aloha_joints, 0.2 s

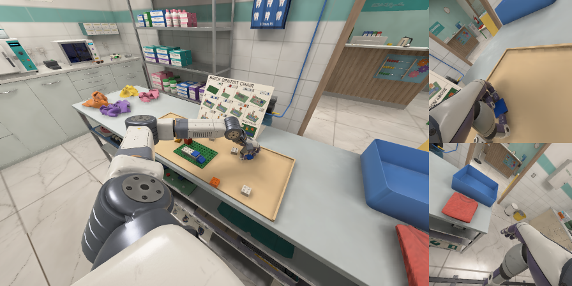R joints -50 79 98 115 94 -100 15, 351 -486 307, 0 0 -100, 100 0 0, 96, tips 15 -12 123, 21 106 124, 4 106 125, -13 107 122, -28 104 102. L joints 54 73 -63 105 65 -50 21, 554 364 6, 1 0 -100, -97 24 0, 18, tips 16 -24 107, 17 -70 107, 6 -44 74, -10 -40 66, -22 -39 60. Torso joints 655. Base. Head 52 39. Camera 103 67 517, 48 61 -63, 78 -62 0
[0.934, 1.272, -1.095, 1.827, 1.139, -0.865, 0.371, 0.19, 0.016, -0.024, 0.107, 0.017, -0.070, 0.107, 0.006, -0.044, 0.074, -0.010, -0.040, 0.066, -0.022, -0.039, 0.060, -0.874, 1.385, 1.715, 2.011, 1.647, -1.750, 0.261, 1.00, 0.015, -0.012, 0.123, 0.021, 0.106, 0.124, 0.004, 0.106, 0.125, -0.013, 0.107, 0.122, -0.028, 0.104, 0.102, 0.655, 0.000, 0.000, 0.000, 0.901, 0.682]

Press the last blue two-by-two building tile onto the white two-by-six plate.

[0.934, 1.272, -1.096, 1.827, 1.139, -0.866, 0.370, 0.01, 0.017, -0.032, 0.103, 0.018, -0.063, 0.104, 0.006, -0.044, 0.071, -0.010, -0.040, 0.063, -0.021, -0.039, 0.057, -0.874, 1.386, 1.716, 2.011, 1.647, -1.751, 0.261, 1.00, 0.015, -0.012, 0.123, 0.021, 0.106, 0.124, 0.004, 0.106, 0.125, -0.013, 0.107, 0.122, -0.028, 0.104, 0.102, 0.655, 0.000, 0.000, 0.000, 0.901, 0.682]
